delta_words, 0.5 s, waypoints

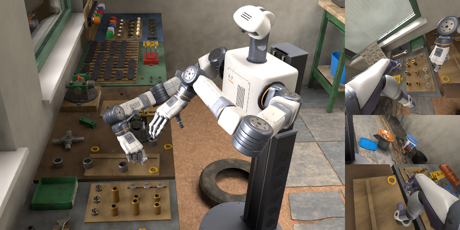R -146 1030 1294, 3 100 3, 71 0 -71, 29, tips 17 17 107, 16 77 108, 6 44 74, -10 40 66, -22 39 60. L -15 783 1173, 0 100 0, 90 0 43, 96, tips 15 12 123, 21 -106 124, 4 -106 125, -13 -107 122, -28 -104 102. Base. Camera 1085, 0 52 85, 100 -1 0

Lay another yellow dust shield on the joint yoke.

R right 52 down 7 near 7 tipnear 1 ccw 34 tipleft 1 close 1t500499500i500499500m500500499r500500499l501500500 L right 0 B500500500
